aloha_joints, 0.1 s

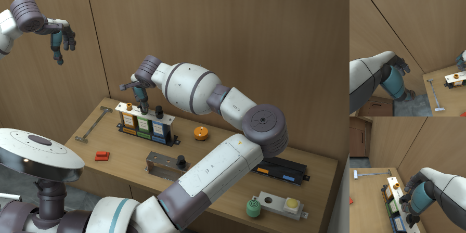R joints -27 132 75 114 84 -58 42, 737 -88 172, 1 1 -100, 88 48 1, 39, tips 22 28 153, 34 87 154, 9 87 154. L joints 154 48 -83 103 84 -92 55, 740 178 375, 0 0 -100, -100 0 0, 64, tips 21 -16 153, 34 -100 155, 9 -100 155. Torso joints 278. Camera -487 -535 1301, 70 19 -68, 20 -98 -7
[2.684, 0.832, -1.441, 1.805, 1.464, -1.603, 0.964, 0.54, 0.021, -0.016, 0.153, 0.034, -0.100, 0.155, 0.009, -0.100, 0.155, -0.477, 2.309, 1.308, 1.984, 1.464, -1.006, 0.742, 0.32, 0.022, 0.028, 0.153, 0.034, 0.087, 0.154, 0.009, 0.087, 0.154, 0.278]

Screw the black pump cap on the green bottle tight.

[2.684, 0.832, -1.441, 1.805, 1.464, -1.603, 0.964, 0.54, 0.021, -0.015, 0.153, 0.034, -0.100, 0.155, 0.009, -0.100, 0.155, -0.485, 2.329, 1.316, 1.968, 1.503, -0.987, 0.670, 0.32, 0.022, 0.028, 0.153, 0.034, 0.087, 0.154, 0.009, 0.087, 0.154, 0.278]
